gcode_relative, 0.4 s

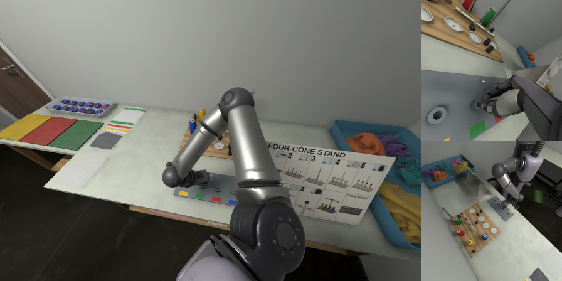R 328 -224 60, 0 -1 -100, -27 -96 1, 2, tips 13 30 104, 20 44 105, 5 45 105, -8 34 55. Base. Head -45 49. Camera 106 -58 654, 46 -47 -75, -71 -70 0

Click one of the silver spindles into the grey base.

G91 G1 X0.0 Y0.3 Z6.3 A0.0 B0.0 C0.0 S0.1
M100 (thumb) -0.2 1.3 0.0
M100 (index) 0.5 -1.1 0.0
M100 (middle) 0.1 -1.0 -0.6
M100 (ring) 0.0 1.0 -2.2
